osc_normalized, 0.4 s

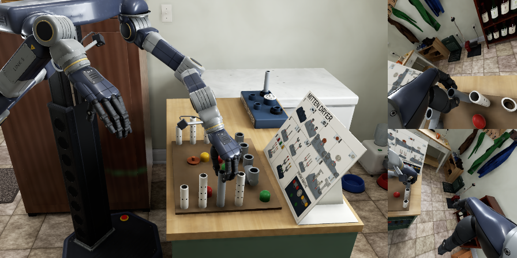R 464 -363 370, 0 0 -100, 100 0 0, 96, tips 15 -12 123, 21 106 124, 4 106 125, -13 107 122, -28 104 102. L 650 -103 128, 0 0 -100, -94 33 0, 18, tips 15 -29 124, 23 -62 125, 6 -61 125, -10 -40 62, -21 -40 55. Base. Camera 1016 -884 756, -45 75 -48, 86 52 1

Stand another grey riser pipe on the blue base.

[0.000, 0.000, 0.000, 0.000, 0.000, 0.000, -1.00, 0.000, 0.000, 0.000, 0.000, 0.000, 0.000, 0.000, 0.000, 0.000, 0.000, 0.000, 0.000, 0.000, 0.000, 0.000, 0.000, 0.001, 0.083, 0.000, 0.000, 0.000, 0.94, 0.000, 0.000, 0.000, 0.000, 0.000, 0.000, 0.000, 0.000, 0.000, 0.001, 0.000, -0.015, -0.002, 0.000, -0.015, 0.000, 0.000, 0.000]
